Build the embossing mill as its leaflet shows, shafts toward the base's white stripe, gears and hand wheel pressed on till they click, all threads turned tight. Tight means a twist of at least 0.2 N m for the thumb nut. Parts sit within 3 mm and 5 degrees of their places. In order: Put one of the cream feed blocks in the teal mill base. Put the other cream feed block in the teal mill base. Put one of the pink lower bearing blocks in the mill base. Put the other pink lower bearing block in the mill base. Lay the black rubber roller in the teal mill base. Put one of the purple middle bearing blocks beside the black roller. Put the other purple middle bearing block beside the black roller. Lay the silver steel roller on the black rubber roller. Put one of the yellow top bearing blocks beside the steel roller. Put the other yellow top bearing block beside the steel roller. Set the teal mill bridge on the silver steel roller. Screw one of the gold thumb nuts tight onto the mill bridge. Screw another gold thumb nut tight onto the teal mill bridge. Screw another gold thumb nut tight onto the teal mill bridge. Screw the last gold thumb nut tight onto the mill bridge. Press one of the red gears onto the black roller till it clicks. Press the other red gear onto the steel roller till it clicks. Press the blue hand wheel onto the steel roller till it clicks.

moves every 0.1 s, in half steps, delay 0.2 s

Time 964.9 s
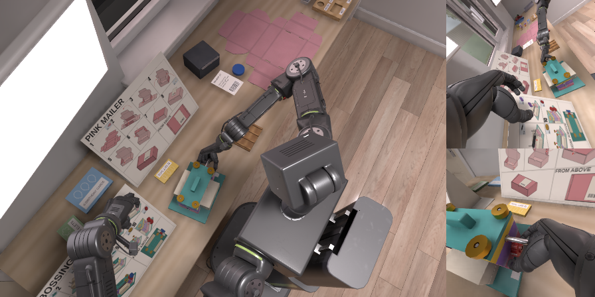C567 R491785348492565424411530535028t512511604i512567605m505537562r491534555l482533549e573725414 L444714291500600500484500401040t512487604i520434605m506434605r492466555l482467550e460688200

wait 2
R506498509
R509498518
R512498525
R512500525
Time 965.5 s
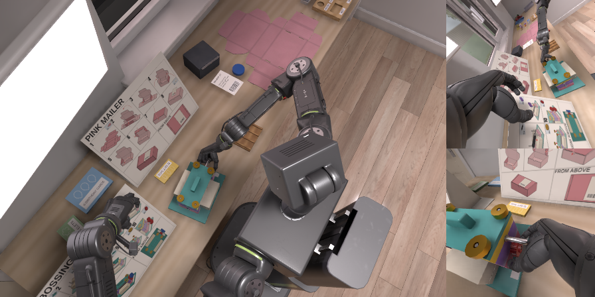C567 R491785349492565424411530535028t512511604i512567605m505537562r491534555l482533550e573724414 L444714291500600500484500401040t512487604i520434605m506434605r492466555l482467550e460688200

R509500518
hold
hold
R500498500
